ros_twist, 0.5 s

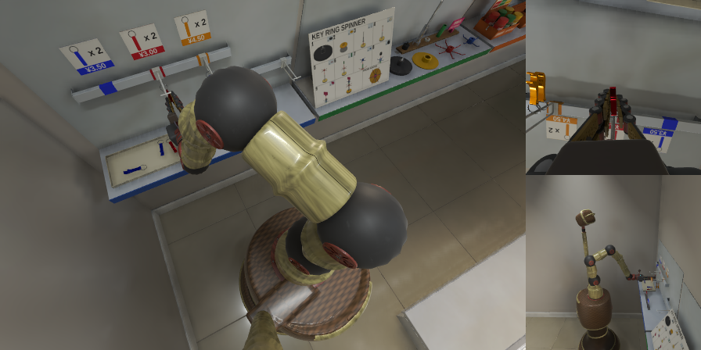R 695 38 208, 98 -22 -5, 20 96 -19, 11. Base. Camera 26 154 825, 36 -28 -89, -61 -79 0

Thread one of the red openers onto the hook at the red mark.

twist: {linear: {x: 0.005, y: 0.011, z: -0.011}, angular: {x: 0.27, y: -0.06, z: 0.00}}
gripper: {position: 0.000}
cmd_vel: {linear: {x: 0.000, y: 0.000}, angular: {z: 0.000}}
